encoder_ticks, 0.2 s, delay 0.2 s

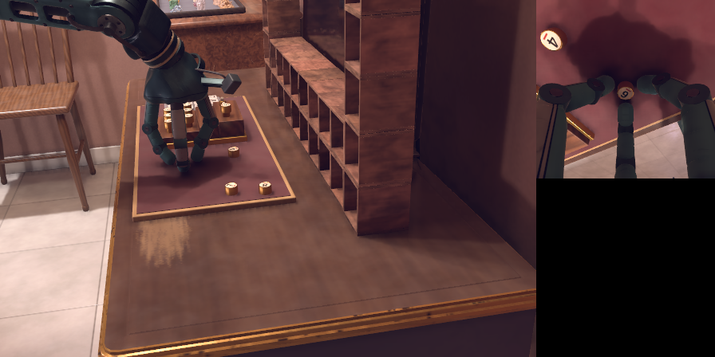R joints 69 -4 85 33 -55 122, 236 -275 788, 0 0 -100, -91 41 1, 28, tips 0 -22 153, 20 11 152, -19 11 152. Torso joints 804. Base. Camera -482 -825 1143, 80 45 -41, 47 -88 -5
2837,2001,3015,2427,1417,3435,28,0,-22,153,20,11,152,-19,11,152,804,0,0,2048

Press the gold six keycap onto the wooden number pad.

2837,2002,3008,2430,1422,3431,16,0,-15,153,14,9,152,-14,8,152,804,0,0,2048
